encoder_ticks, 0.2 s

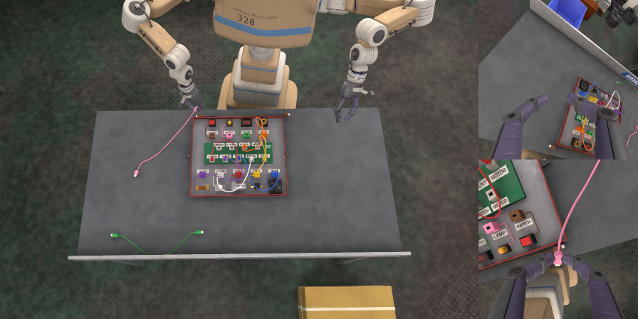R joints 108 36 -118 107 -60 5 -97, 411 -237 82, 10 12 -99, -23 -96 -14, 8, tips 0 -13 146, 0 12 146. L joints 141 57 -120 121 -69 -3 -77, 464 351 283, 59 -2 -81, 53 -75 41, 27, tips 0 22 146, 0 -22 146. Torso joints 481. Base. Camera 1093 77 1437, -33 -6 -94, -16 99 0
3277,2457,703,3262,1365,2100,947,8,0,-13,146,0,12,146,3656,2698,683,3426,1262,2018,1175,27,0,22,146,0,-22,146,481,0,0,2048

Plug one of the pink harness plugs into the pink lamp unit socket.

3285,2441,713,3304,1382,2005,956,0,0,-1,141,0,-6,138,3657,2698,683,3426,1262,2018,1175,27,0,22,146,0,-22,146,481,0,0,2048
